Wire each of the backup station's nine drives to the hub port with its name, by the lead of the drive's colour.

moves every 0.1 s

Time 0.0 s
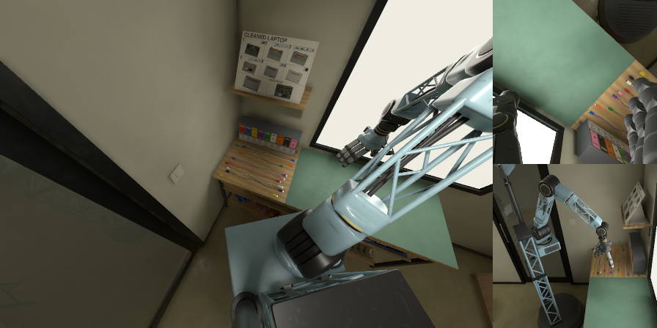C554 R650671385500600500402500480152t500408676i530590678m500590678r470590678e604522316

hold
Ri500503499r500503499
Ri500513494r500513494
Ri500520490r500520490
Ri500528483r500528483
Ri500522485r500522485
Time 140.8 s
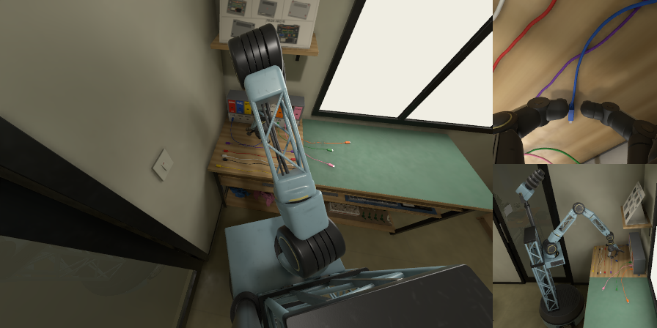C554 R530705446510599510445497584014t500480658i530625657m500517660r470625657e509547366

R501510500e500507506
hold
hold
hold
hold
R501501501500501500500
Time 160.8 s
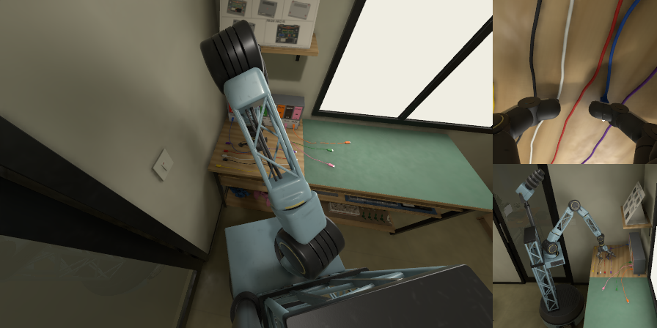C554 R523710419512599505488497599035t500469658i530625656m500528660r470625657e496543356

R499500507
R499500507
R499500508
R499500507m500501500
R499500507
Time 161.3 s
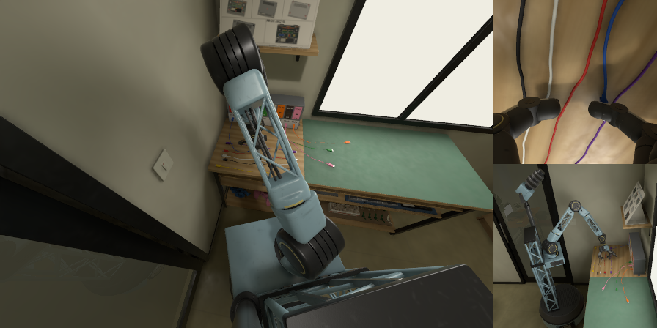C554 R523710422512599505488497599035t500469658i530625656m500528660r470625657e496545357

hold
R500500502
hold
hold
R500501500
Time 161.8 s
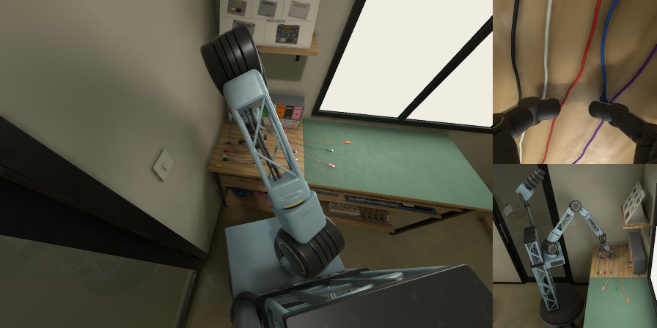C554 R522710424512599505488497599035t500469658i530625656m500528660r470625657e496545357

R500502499
R500502498
R501502496m500501501
R501502495
R501502495
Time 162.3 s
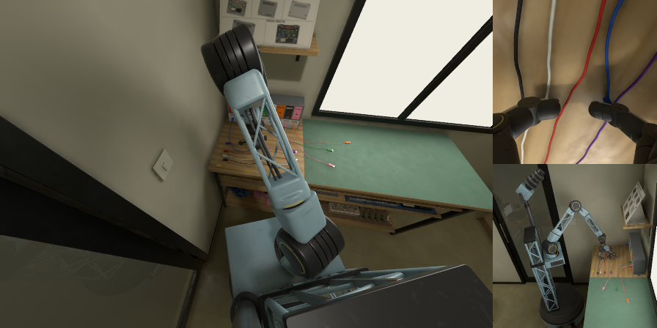C554 R523710422512599505488496599035t500469658i530625656m500528660r470625657e496545357

R501502495m500501501
R501502494
R501501494
R500501495
hold
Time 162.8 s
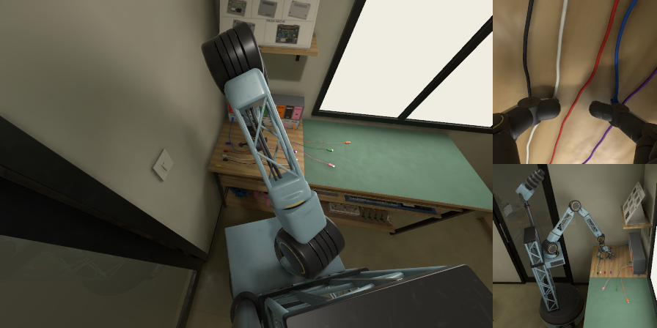C554 R523711420512599505488497599036t500469658i530625656m500529661r470625657e496544357

R500500499m500499499
hold
hold
R500490500t500504500m500496500
R503480501500501500500t500507500m500493500
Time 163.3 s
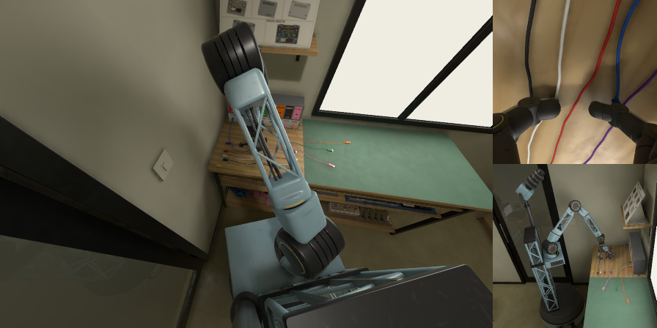C554 R523710419512599505488497599034t500470658i530625656m500527660r470625657e497543356

R518474503500503500500t500510500m500490500
R537478507500506500500t500502499i500499501m500496498r500499501
R552486510500508500500t500508496i500495504m500486493r500495505e523495508
R557491512500509500500t500498500i500500501m500499500r500500499
R558494512500509500500t500502501m500499502r500501499
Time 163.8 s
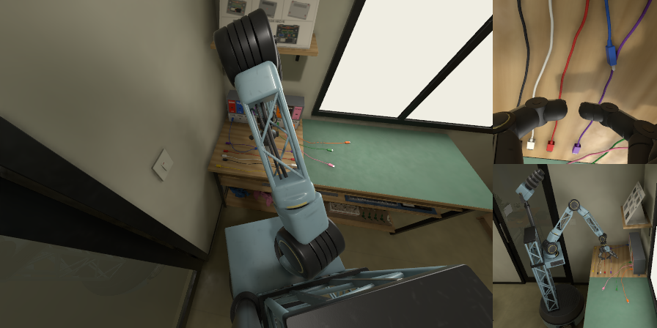C554 R541701423513599504498497600012t500479656i530622659m500514656r470622660e506539356

R559494512500510500500t500502502m500503504
R559495511500510500500t500507497i500497503m500489495r500502499
R556497511500509499500t500501500i500500499m500500501r500503497
R545509510500507499500t500500501
R531521506500505500500t500499502e514519522
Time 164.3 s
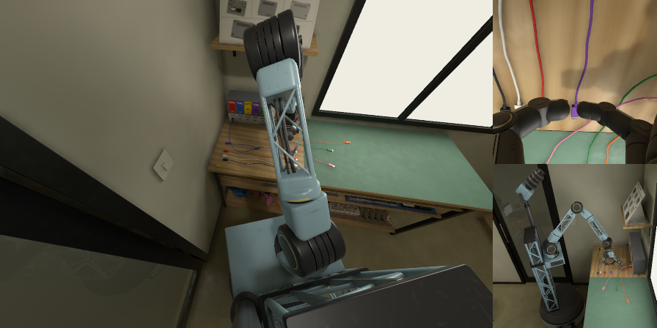C554 R569700428513599501514497599010t500481657i530621660m500514659r470624658e520542365

R516525503i500505496m500503501e508518518
R506519501i500505496e503513512
R500510500e501506505
Re500501502
hold
